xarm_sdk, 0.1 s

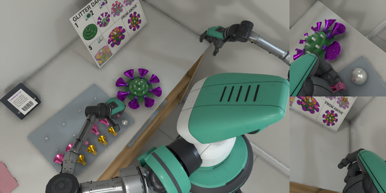R 388 -331 1032, -1 -1 -100, 100 -1 -1, 52, tips 15 1 125, 15 92 126, 6 43 74, -10 40 66, -22 39 59. L 411 153 823, 1 0 -100, -18 98 0, 3, tips 15 -34 124, 16 -59 126, 6 -44 73, -10 -40 65, -22 -39 59. Camera 27 384 1938, 31 -32 -89, -59 -80 8
right.set_servo_cartesian([387.8, -331.3, 1032.0, -179.4, 0.4, 89.6])
right.set_gripper_position(457)
right.move_thumb(14.6, 1.2, 124.8)
right.move_index(15.0, 92.2, 125.9)
right.move_middle(6.2, 43.5, 74.5)
right.move_ring(-9.8, 40.2, 65.9)
right.move_little(-21.5, 39.3, 59.5)
left.set_servo_cartesian([411.2, 152.5, 823.3, -179.8, 0.4, -169.9])
left.set_gripper_position(23)
left.move_thumb(15.0, -33.6, 124.1)
left.move_index(16.0, -58.6, 125.5)
left.move_middle(6.3, -43.7, 73.5)
left.move_ring(-9.8, -40.2, 65.1)
left.move_little(-21.6, -39.2, 58.8)

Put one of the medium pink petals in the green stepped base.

right.set_servo_cartesian([387.6, -331.4, 1032.1, -179.4, 0.4, 89.6])
right.move_thumb(15.3, 1.0, 124.1)
right.move_index(14.9, 92.3, 125.9)
right.move_middle(6.3, 43.5, 74.6)
right.move_ring(-9.9, 40.3, 66.4)
right.move_little(-21.2, 39.1, 59.9)
left.set_servo_cartesian([411.1, 152.8, 823.3, -179.9, 0.4, -169.9])
left.set_gripper_position(0)
left.move_thumb(15.9, -44.0, 121.3)
left.move_index(17.7, -47.1, 121.5)
left.move_middle(6.3, -43.6, 71.1)
left.move_ring(-9.8, -40.2, 62.1)
left.move_little(-20.5, -39.1, 56.9)
